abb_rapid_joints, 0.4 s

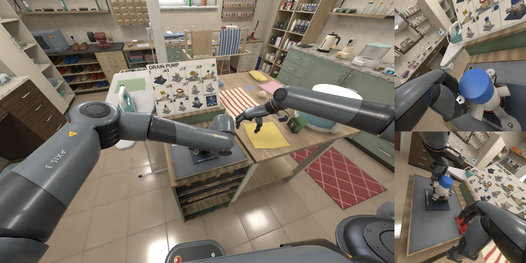R joints 57 88 -63 104 117 -48 -39, 571 -308 166, 1 1 -100, 55 84 1, 70, tips 16 3 124, 27 90 125, 6 90 125, -13 40 67. L joints 89 18 -93 94 72 -104 155, 514 -52 114, 0 0 -100, -49 -87 0, 16, tips 17 -31 123, 25 -63 124, 6 -64 124, -14 -42 57. Torso joints 703. Base. Head -6 46. Camera 131 -10 620, 70 -8 -71, -11 -99 0
T_ROB_R: MoveAbsJ [56.8,88.3,-62.7,103.8,116.7,-47.7,-38.8], vmax, fine, tool0;
T_ROB_R: g_MoveTo 69.9;
T_ROB_R: Set_thumb [16.4,3.5,123.6];
T_ROB_R: Set_index [27.5,89.8,124.5];
T_ROB_R: Set_middle [5.6,89.9,124.5];
T_ROB_R: Set_ring [-13.1,40.3,66.6];
T_ROB_L: MoveAbsJ [89.0,18.1,-93.3,94.3,72.1,-103.6,155.4], vmax, fine, tool0;
T_ROB_L: g_MoveTo 16.5;
T_ROB_L: Set_thumb [17.0,-30.8,123.0];
T_ROB_L: Set_index [25.0,-63.4,124.4];
T_ROB_L: Set_middle [5.6,-64.3,123.8];
T_ROB_L: Set_ring [-13.5,-42.3,56.5];
Set_torso [703.3];
Set_base [0.0,0.0,0.0];
Set_head [-6.4,45.5];

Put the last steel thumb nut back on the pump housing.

T_ROB_R: MoveAbsJ [56.7,88.2,-62.8,103.8,116.7,-47.7,-38.8], vmax, fine, tool0;
T_ROB_R: g_MoveTo 69.7;
T_ROB_R: Set_thumb [16.5,3.5,123.6];
T_ROB_R: Set_index [28.0,89.9,124.5];
T_ROB_R: Set_middle [5.6,90.1,124.5];
T_ROB_R: Set_ring [-13.2,40.3,66.7];
T_ROB_L: MoveAbsJ [88.7,17.8,-93.5,93.9,71.8,-103.3,155.3], vmax, fine, tool0;
T_ROB_L: g_MoveTo 1.9;
T_ROB_L: Set_thumb [17.9,-40.6,120.4];
T_ROB_L: Set_index [25.1,-58.1,123.1];
T_ROB_L: Set_middle [5.6,-59.7,122.2];
T_ROB_L: Set_ring [-13.3,-41.5,56.9];
Set_head [-6.5,45.5];
